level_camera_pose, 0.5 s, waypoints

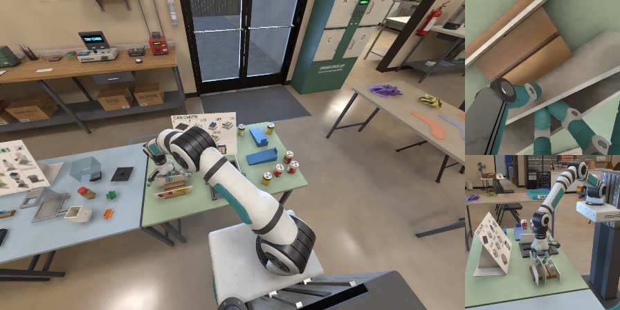R -368 795 485, 1 100 0, -25 1 97, 13, tips 0 -15 147, 112 -37 129, 8 11 147, -8 11 147, -113 -37 129. Base. Camera 879, 0 77 63, 100 0 0
R408699371501600500475501597013t500500500i500500500m500500500r500500500l500500500 B500500500

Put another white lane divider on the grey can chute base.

R408700371501600500475500597000t500506500i499500501m495492501r505494500
